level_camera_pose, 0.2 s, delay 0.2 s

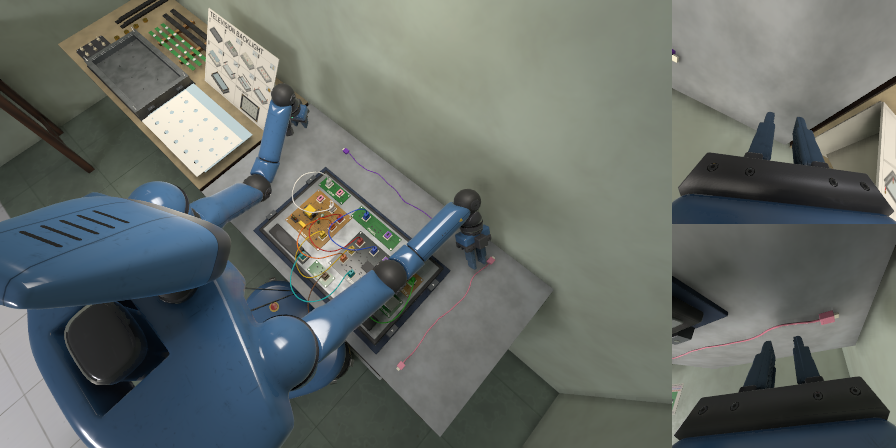R 393 1098 329, 27 76 -60, 88 7 48, 28. L -195 1075 893, 11 95 29, -96 2 29, 28. Base. Camera 1155, -5 92 39, 100 6 0
R598774332527576440588507548028 L451769473511595529404502529028 B500500500

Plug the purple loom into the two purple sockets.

R586774354539573444580503560028 L448767477492594533403485521028
